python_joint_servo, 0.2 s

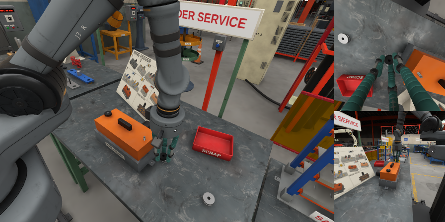R joints -28 55 36 132 -2 14 -102, 449 -49 919, 0 1 -100, -94 33 0, 28. Torso joints 847. Base. Camera 178 -286 1385, 60 53 -60, 70 -71 7
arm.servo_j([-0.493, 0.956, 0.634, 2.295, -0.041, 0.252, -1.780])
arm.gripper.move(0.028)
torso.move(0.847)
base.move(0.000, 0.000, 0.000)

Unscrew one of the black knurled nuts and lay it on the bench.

arm.servo_j([-0.499, 1.036, 0.784, 2.207, -0.057, 0.173, -1.354])
arm.gripper.move(0.019)
